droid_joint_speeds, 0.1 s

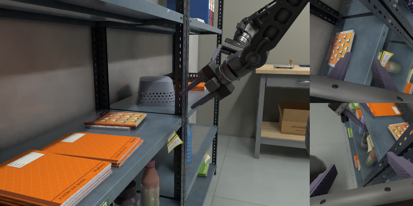R joints 10 -1 -16 114 32 66 42, 451 -240 187, 28 68 -67, 94 -6 34, 110. L joints -59 24 -34 134 23 -21 87, 540 -19 111, 76 -29 -59, -63 -10 -77, 46. Torso joints 514. Camera 342 850 291, 34 -92 -21, -94 -35 -1

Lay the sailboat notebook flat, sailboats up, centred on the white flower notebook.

[0.00, 0.00, 0.00, 0.00, 0.00, 0.00, 0.00, 0.00, -0.02, -0.02, -0.01, 0.02, 0.02, 0.00, -0.02, 0.58, 0.000]
